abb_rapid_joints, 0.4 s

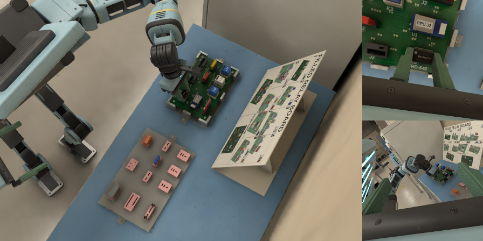R joints 104 31 -8 118 -76 75 24, 417 -124 402, 20 98 -7, 93 -21 -30, 110. L joints 121 74 -75 122 -101 91 59, 486 372 53, 32 7 -95, 22 -98 0, 31. Torso joints 314. Base. Camera 989 -194 1591, -26 29 -92, 74 68 0
T_ROB_R: MoveAbsJ [104.4,31.4,-7.7,118.1,-76.3,74.6,24.1], vmax, fine, tool0;
T_ROB_R: g_MoveTo 110.0;
T_ROB_L: MoveAbsJ [120.6,74.1,-75.3,122.4,-100.6,91.2,59.5], vmax, fine, tool0;
T_ROB_L: g_MoveTo 30.8;
Set_torso [313.7];
Set_base [0.0,0.0,0.0];

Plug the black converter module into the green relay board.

T_ROB_L: MoveAbsJ [120.3,74.2,-75.3,122.4,-100.7,91.0,59.5], vmax, fine, tool0;
T_ROB_L: g_MoveTo 40.8;
Set_base [-0.2,0.1,0.0];
